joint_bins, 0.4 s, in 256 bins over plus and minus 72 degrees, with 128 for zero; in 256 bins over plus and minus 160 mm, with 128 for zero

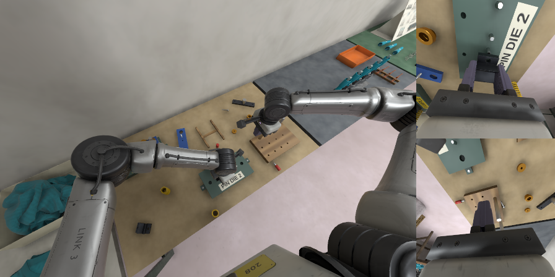R joints 103 71 -116 125 85 -76 -36, 400 -341 195, 0 0 -100, 100 0 0, 0. L joints 86 -9 -116 99 81 -66 27, 328 -137 78, 0 0 -100, -99 -11 0, 36. Torso joints 370. Base. Head -24 62. Camera 218 -26 700, 42 -19 -89, -41 -91 0

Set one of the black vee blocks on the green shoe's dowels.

128 128 128 128 128 128 128 0 126 127 127 126 126 129 128 0 128 128 128 128 128 128
